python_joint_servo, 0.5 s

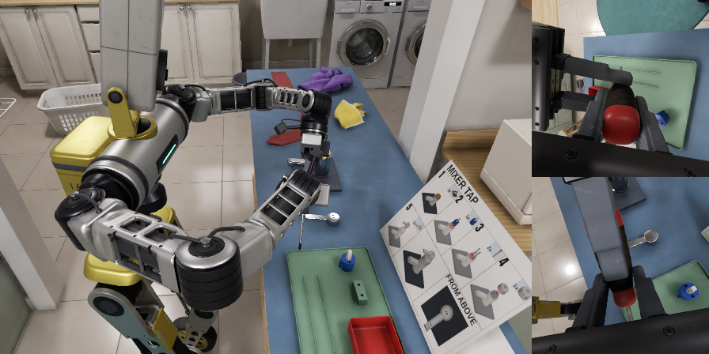R joints 103 27 -105 103 -60 37 -28, 418 71 244, 0 71 -71, 100 0 0, 29. L joints 69 50 -56 109 107 -76 -125, 419 93 263, -1 -67 -74, 0 74 -67, 29. Torso joints 451. Base. Camera 456 -670 882, -14 77 -62, 98 18 0
right.servo_j([1.805, 0.476, -1.831, 1.798, -1.055, 0.646, -0.495])
right.gripper.move(0.029)
left.servo_j([1.200, 0.875, -0.984, 1.906, 1.865, -1.319, -2.182])
left.gripper.move(0.029)
torso.move(0.451)
base.move(0.000, 0.000, 0.000)

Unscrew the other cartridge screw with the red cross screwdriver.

right.gripper.move(0.019)
left.gripper.move(0.048)
